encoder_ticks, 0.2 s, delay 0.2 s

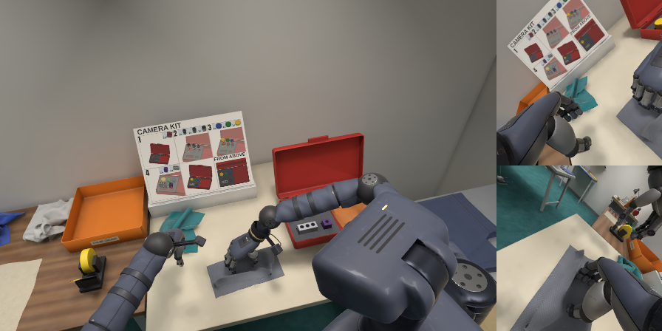R joints 87 14 -110 82 108 -34 -28, 510 85 19, 0 1 -100, 9 100 1, 49, tips 15 15 125, 21 79 125, 4 79 125, -13 80 122, -28 82 109. L joints 76 64 -77 109 65 -60 33, 567 266 133, 2 0 -100, -96 28 -2, 44, tips 15 -17 124, 21 -76 125, 4 -76 125, -13 -77 122, -28 -78 109. Torso joints 648. Base. Camera -77 249 977, 72 -26 -64, -39 -92 -7
3034,2206,798,2984,3271,1663,1733,49,15,15,125,21,79,125,4,79,125,-13,80,122,-28,82,109,2917,2771,1171,3284,2783,1370,2425,44,15,-17,124,21,-76,125,4,-76,125,-13,-77,122,-28,-78,109,648,0,0,2048

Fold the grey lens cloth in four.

3024,2204,798,2976,3268,1666,1728,50,15,15,125,21,78,126,4,80,125,-13,79,122,-27,81,109,2916,2770,1171,3282,2783,1371,2424,44,15,-17,124,21,-76,125,4,-76,125,-13,-78,122,-28,-79,109,648,0,0,2048
